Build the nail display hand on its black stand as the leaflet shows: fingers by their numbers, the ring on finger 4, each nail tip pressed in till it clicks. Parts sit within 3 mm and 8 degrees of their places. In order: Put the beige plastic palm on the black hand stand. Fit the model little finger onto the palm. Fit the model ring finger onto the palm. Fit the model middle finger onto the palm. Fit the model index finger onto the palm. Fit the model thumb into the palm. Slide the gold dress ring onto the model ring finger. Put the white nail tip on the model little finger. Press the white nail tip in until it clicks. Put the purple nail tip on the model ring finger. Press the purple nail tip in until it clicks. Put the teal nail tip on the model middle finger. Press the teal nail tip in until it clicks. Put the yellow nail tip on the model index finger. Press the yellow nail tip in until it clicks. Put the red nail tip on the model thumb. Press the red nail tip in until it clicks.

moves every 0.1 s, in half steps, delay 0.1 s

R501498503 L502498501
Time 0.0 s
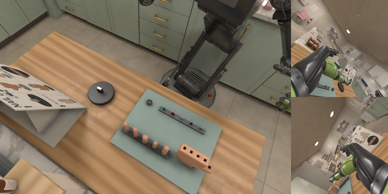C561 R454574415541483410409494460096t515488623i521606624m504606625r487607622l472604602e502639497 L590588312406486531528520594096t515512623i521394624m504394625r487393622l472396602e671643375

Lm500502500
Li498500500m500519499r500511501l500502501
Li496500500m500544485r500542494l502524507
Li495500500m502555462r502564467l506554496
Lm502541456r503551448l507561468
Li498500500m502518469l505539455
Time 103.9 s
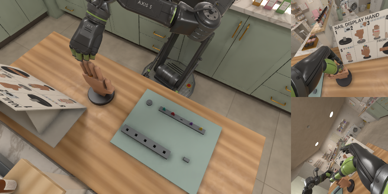C561 R412574434545483412411494456096t515488623i521606624m504606625r487607622l472604602e457639518 L445606349466594508532504595000t515461624i517449625m506455563r490457556l478458551e545583364

L502504501497500501500
L504504502
L504504500
L504504500
L504502502
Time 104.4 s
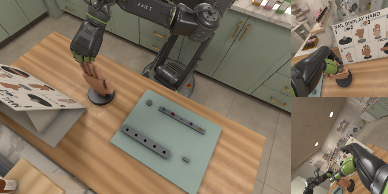C561 R412574434545483412411494456096t515488623i521606624m504606625r487607622l472604602e457639518 L445608349466594507532505595000t515461624i517449625m506455563r490457556l478458551e545584364

L504500502
hold
hold
Lt501495499i501505499
Lt500499500i500501500
Lt500502500i500498500
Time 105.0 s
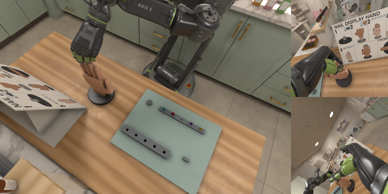C561 R412574434545483412411494456096t515488623i521606624m504606625r487607622l472604602e457639518 L445608349465594506532505595000t515461624i517448625m506455563r490457556l478458551e545585364

Lt500504500i499496500
Lt500505500i499491500m500500502r500501501l500501501
Lt500506500i498487500m500501506r500501502
Lt500503500i499491499m500500506r500502506l500501504
Lt500501500i500496500m500503505r500501504l501501504
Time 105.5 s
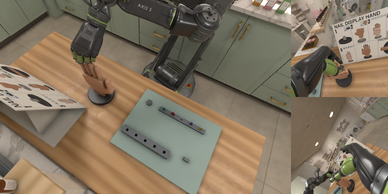C561 R412574433545483412411494456096t515488623i521606624m504606625r487607622l472604602e457639518 L445609349466594507532505595003t515467624i516442626m506456565r490458556l478459551e545585364

L504496502502498501500t500499500m500501504r500503505l501501506
L504494502504496500500i500501500m500501504r500502504
L504492502505494498500m500500502l500501504
L505490503505492498500m500499502r500500502l500500502
L505492503505492498500
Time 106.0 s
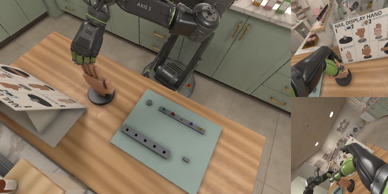C561 R412574434545483412411494456096t515488623i521606624m504606625r487607622l472604602e457639518 L445608349466594508529502596005t515468624i516439626m507457573r490461564l479461558e544584364

Lr500499501
Lr500499501
Lr500499501
hold
Lt500495500i500505500
hold
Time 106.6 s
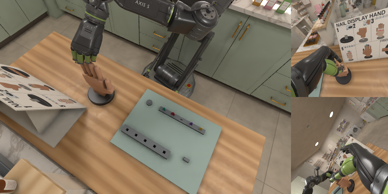C561 R412574433545483412411494456096t515488623i521606624m504606625r487607622l472604602e457639518 L445607349467594509526500597005t515467624i516439625m507456574r490460566l479461559e543583365

Lt500495500i501505500
Lt500495500i501505500
Lt500495500i501505500
Lt500495500i501505500
Lt501492497i501509497
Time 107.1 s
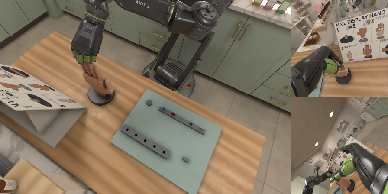C561 R412574434545483412411494456096t515488623i521606624m504606625r487607622l472604602e457639518 L445607350467594509526500597000t515460625i517446626m507456574r490460566l479461559e543583365

Lt502481492i503520491m500500497r500500497l500500498
Lt504471485i506528484l501500497
Lt504469484i505526484m500500497r500500497
Lt505469485i505529484m500500497r500500497l501499498
Lm500500497r500500497l501500498
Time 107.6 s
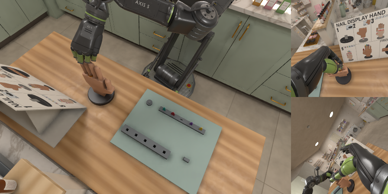C561 R412574433545483412411494456096t515488623i521606624m504606625r487607622l472604602e457639518 L445607349467594509526500597000t513458624i517448625m507456571r490460563l479461557e543583365

L503500499i506530484m500500497r500500497l500500498
L503504499i506531483m500500497r500500497l500500498
L503508499
L503510499m500500497r500499498l500499498
L504514497
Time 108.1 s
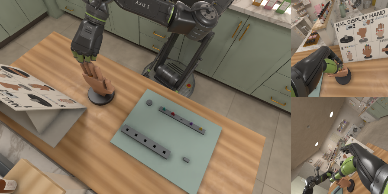C561 R412574434545483412411494456096t515488623i521606624m504606625r487607622l472604602e457639518 L445608349466594509526500597000t514458624i517448626m507456566r491460559l479460554e543584365

L502518496
L502522496t507470485m500499498r499499498l500499498
L502524496
hold
L504520497501500498500i506530484r500498499
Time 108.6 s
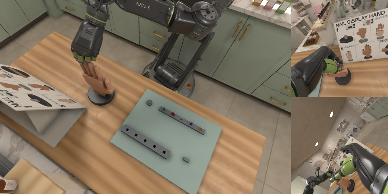C561 R412574434545483412411494456096t515488623i521606624m504606625r487607622l472604602e457639518 L445608349465593509526501597000t514458624i517448625m507455563r490459556l478458551e543585365

L503512499
L504506500
L504500500
L506496501
hold
